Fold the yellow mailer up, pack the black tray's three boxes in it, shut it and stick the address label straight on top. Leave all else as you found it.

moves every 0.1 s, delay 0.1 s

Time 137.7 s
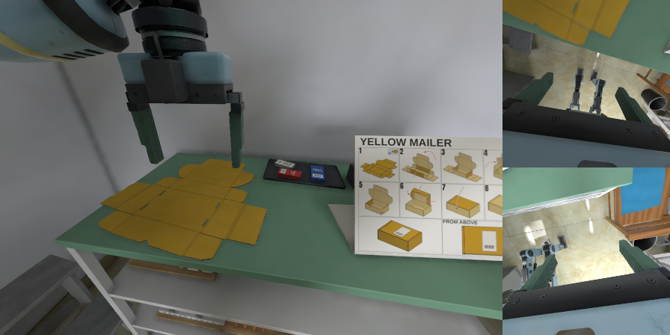C528 R634550258500600500599500489110e631509182 L479527302501600500599500489110e411502280

hold
R500498500 L500498500e501503504
R500492500e504500500 L500492499e504507510
R500485500e506497501 L500485499e506504512
R500479499e505491501 L500478500e506494507
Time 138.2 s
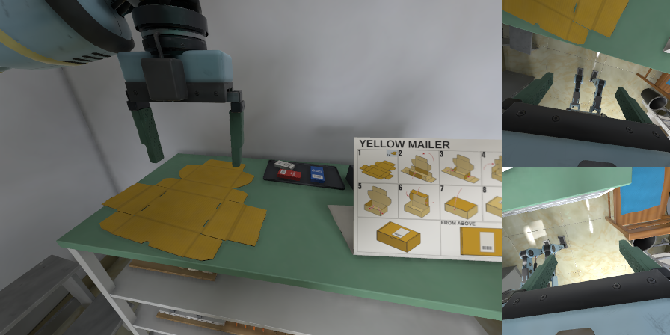C528 R634550259500600500599500489110e632512183 L479527302501600500599499489110e412507284

R500473499501500500500e504486501 L500473499501500500500e505483500
R500474500e503484501 L500474499e503479497
R500478500e503483502 L500478500e501478497
R500479500e503483502 L500479500e501478496
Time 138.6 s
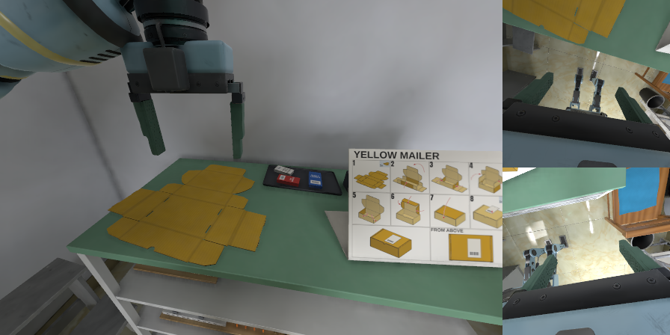C528 R634548261500600501599500489110e634515187 L479525305501600501599499489110e414508286

R500479500e502483501 L500479500e501478496
R500480500e502483501 L500480500e501480497
R500479500e502482501 L500478500e501479497
R500478500e502481501 L500478500e501478496
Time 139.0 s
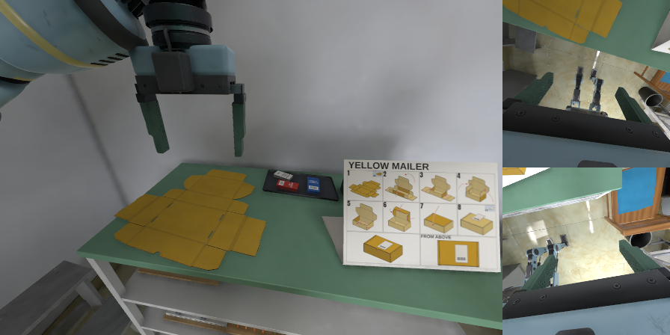C528 R634548264500600501599500489110e635516190 L480525307501600501599499489110e415508287

R500480500e502481501 L500480500e501479496
R500483501e503483501 L500483501e500481497
R500489501499500500500e504486502 L500490501e499485498
R500497501e503494502 L500498502499500500500e499493500
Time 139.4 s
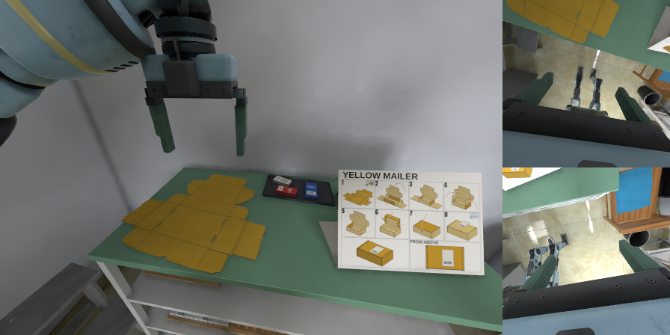C528 R635551268500600500599500489110e637519195 L480528312501600501599499489110e415510290

R500501501e502500502 L500502502
hold
hold
hold
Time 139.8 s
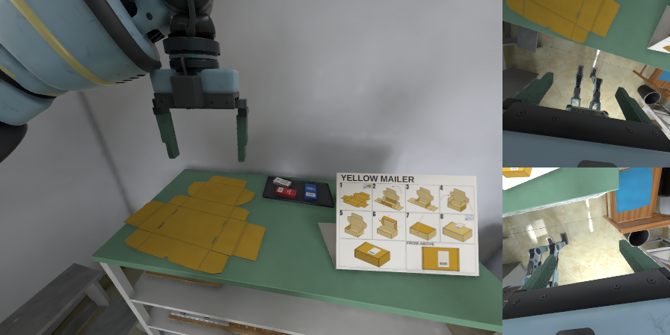C528 R635553269500600500599500489110e637521195 L480530313501600500599499489110e415511290

hold
B500501500
B501504499
B503508498
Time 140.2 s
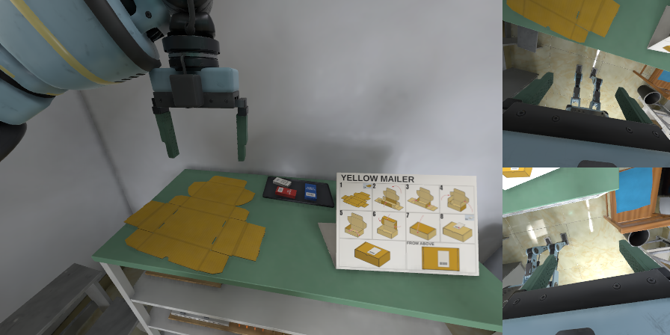C528 R635553269500600500599500489110e637521196 L480530313501600500599499489110e415511290

B504511497
B505514496
B506517495
B507520494
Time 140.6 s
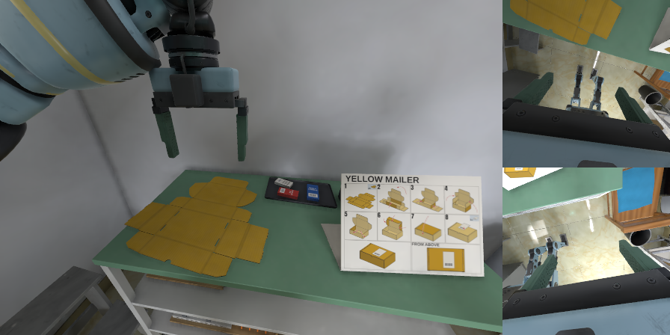C528 R635553269500600500599500489110e637521195 L480530313501600500599499489110e415511290

B508523494
B509526494
B510528493
B511530492
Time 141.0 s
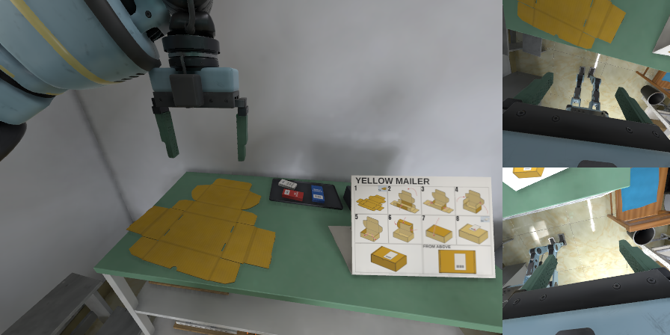C528 R635553269500600500599500489110e637521195 L480530313501600500599499489110e415511290

B511532491
B512534491
B512535490
B513537490
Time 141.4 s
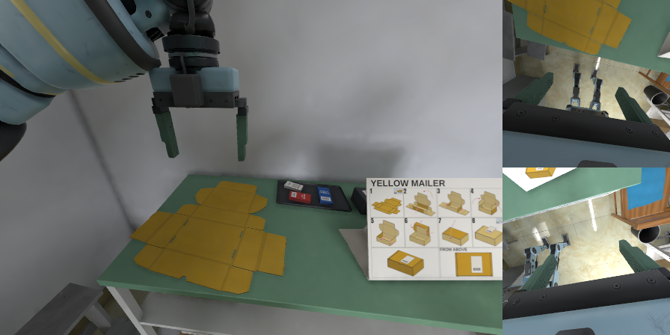C528 R635553269500600500599500489110e637521195 L480530313501600500599499489110e415511290

B513538490
B514538490
B514539489
B514539489
